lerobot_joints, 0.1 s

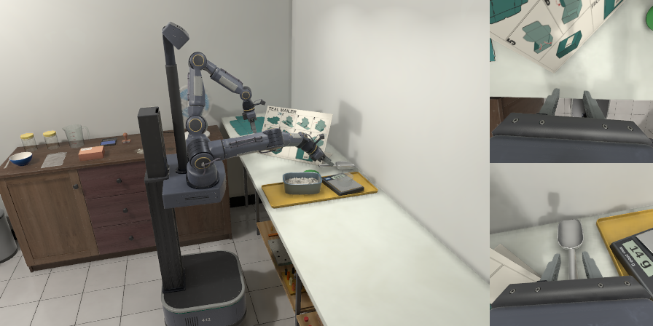R joints -5 86 38 50 -118 48 81, 765 24 46, 76 -5 -65, -7 -100 0, 42. L joints -8 6 -14 120 -25 44 8, 389 280 182, 17 0 -98, 0 -100 0, 46. Torso joints 579. Base. Camera 47 -1743 935, 12 90 -43, 99 -16 -4
{"right_j1.pos": -4.9, "right_j2.pos": 86.4, "right_j3.pos": 38.5, "right_j4.pos": 50.4, "right_j5.pos": -118.4, "right_j6.pos": 48.3, "right_j7.pos": 81.3, "right_grip.pos": 38, "left_j1.pos": -7.6, "left_j2.pos": 6.5, "left_j3.pos": -14.0, "left_j4.pos": 119.8, "left_j5.pos": -24.9, "left_j6.pos": 43.9, "left_j7.pos": 8.5, "left_grip.pos": 42, "t1.pos": 579.0, "forward.pos": 0.0, "left.pos": 0.0, "turn_left.pos": 0.0}

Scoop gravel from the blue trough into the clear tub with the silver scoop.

{"right_j1.pos": -5.5, "right_j2.pos": 91.0, "right_j3.pos": 38.5, "right_j4.pos": 43.3, "right_j5.pos": -118.9, "right_j6.pos": 45.3, "right_j7.pos": 79.0, "right_grip.pos": 2, "left_j1.pos": -7.6, "left_j2.pos": 6.5, "left_j3.pos": -14.0, "left_j4.pos": 119.8, "left_j5.pos": -24.8, "left_j6.pos": 43.9, "left_j7.pos": 8.5, "left_grip.pos": 42, "t1.pos": 579.1, "forward.pos": 0.0, "left.pos": 0.0, "turn_left.pos": 0.0}
